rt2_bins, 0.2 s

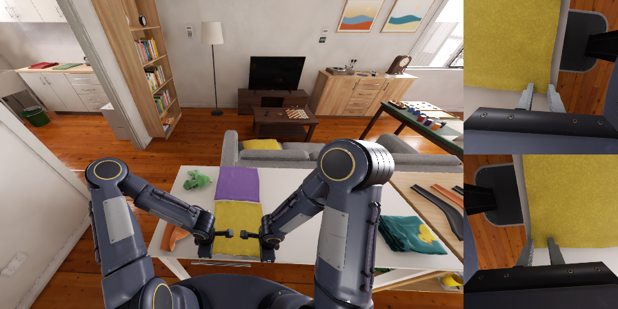R 276 -113 867, 0 0 -100, 100 0 0, 26. L 277 110 867, 0 0 -100, -100 0 0, 26. Base. Camera 57 5 1595, 75 4 -66, 5 -100 0

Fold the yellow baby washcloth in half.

0 128 128 128 128 128 128 194 129 129 129 128 128 128 195 128 128 128
